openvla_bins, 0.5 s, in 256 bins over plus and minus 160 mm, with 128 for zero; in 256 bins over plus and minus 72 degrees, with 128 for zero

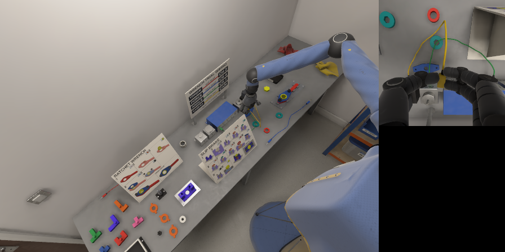R 434 -120 1530, 14 51 85, -77 59 -23, 7, tips 0 -16 158, 15 11 159, -15 15 160. Base. Camera 2245, -14 -51 -85

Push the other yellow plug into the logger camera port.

104 160 182 125 121 116 0 128 128 128 128 128 128 128 128 128 128 128 128
